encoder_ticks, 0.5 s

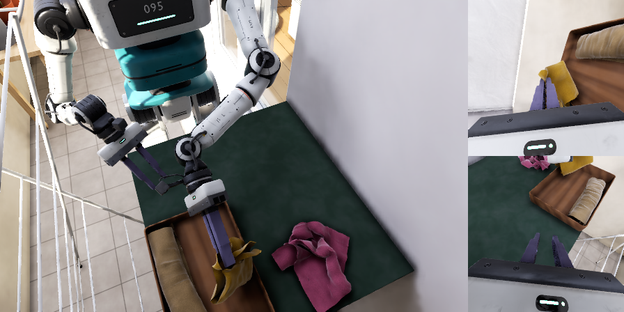R joints -3 24 -14 137 28 -84 4, 414 -143 69, 54 35 -77, 50 -87 -5, 33. L joints 70 -1 -89 62 2 -63 21, 726 -41 148, 93 0 -37, -35 -38 -86, 4. Torso joints 377. Base. Camera 897 -74 784, -54 19 -82, 38 93 -3
2009,2325,1891,3604,2364,1091,2093,33,2839,2041,1038,2757,2065,1334,2283,4,377,0,0,2048

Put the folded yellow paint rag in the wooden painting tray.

2009,2325,1892,3604,2364,1092,2093,33,2836,2021,1030,2717,2132,1351,2190,1,377,0,0,2048
